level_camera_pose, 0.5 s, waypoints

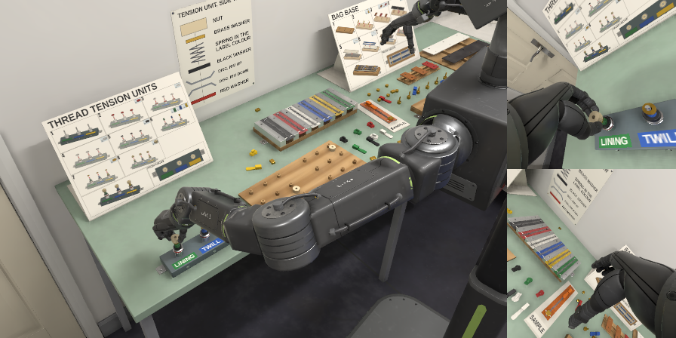R 419 642 1303, 0 100 0, -72 0 69, 81, tips 13 -10 103, 18 89 104, 3 90 105, -11 90 102, -24 88 86. L -229 847 732, 0 100 0, 88 0 -48, 14, tips 13 -25 104, 20 -52 105, 6 -52 104, -8 -36 47, -18 -35 43. Base. Camera 933, -3 65 76, 100 4 0
R605660576500600500428500569081t500500500i500500500m500500500r500500500l500500500 L443712433500600500588500452014t500500500i500500500m500500500r500500500l500500500 B500500500

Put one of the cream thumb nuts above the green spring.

L443712433500600500549500413000t501493498i499504499m500503499r500501501
